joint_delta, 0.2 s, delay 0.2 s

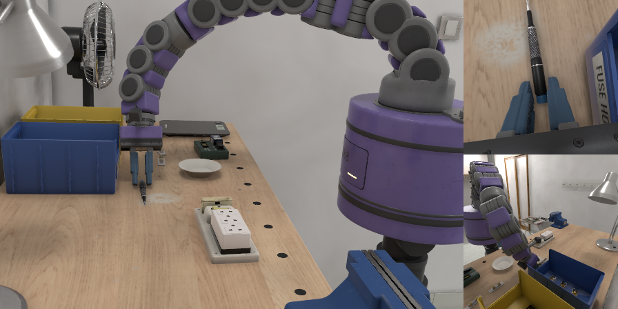R joints 19 26 0 12 29 23 52, 635 -68 17, -4 49 -87, 100 8 0, 21. Torso joints 200. Base. Camera 617 1092 443, -15 -94 -29, -99 14 6

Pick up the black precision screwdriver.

R499499499501497498504497 B500500500
